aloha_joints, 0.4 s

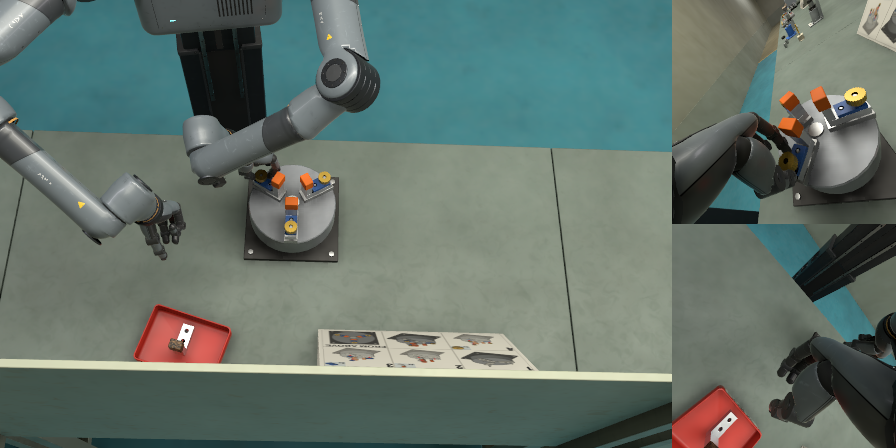R joints 75 65 -93 95 -74 59 48, 509 -150 207, 52 8 -85, -83 27 -48, 33, tips 16 22 123, 26 72 125, 6 72 124, -13 41 66. L joints 87 23 -110 97 -88 90 11, 339 59 146, 1 0 -100, 19 -98 0, 10, tips 16 -30 123, 25 -67 125, 6 -45 63, -14 -43 56. Torso joints 880. Camera 1108 42 1641, -38 10 -92, 15 99 5
[1.526, 0.409, -1.917, 1.685, -1.543, 1.563, 0.185, 0.10, 0.016, -0.030, 0.123, 0.025, -0.067, 0.125, 0.006, -0.045, 0.063, -0.014, -0.043, 0.056, 1.306, 1.136, -1.624, 1.666, -1.293, 1.034, 0.842, 0.35, 0.016, 0.022, 0.123, 0.026, 0.072, 0.125, 0.006, 0.072, 0.124, -0.013, 0.041, 0.066, 0.880]

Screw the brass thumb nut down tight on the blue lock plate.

[1.402, 0.521, -1.836, 1.565, -1.307, 1.522, 0.539, 0.15, 0.016, -0.026, 0.123, 0.025, -0.070, 0.125, 0.006, -0.045, 0.063, -0.014, -0.041, 0.056, 1.306, 1.135, -1.624, 1.667, -1.294, 1.034, 0.843, 0.34, 0.016, 0.022, 0.123, 0.025, 0.072, 0.124, 0.006, 0.072, 0.124, -0.013, 0.041, 0.066, 0.880]
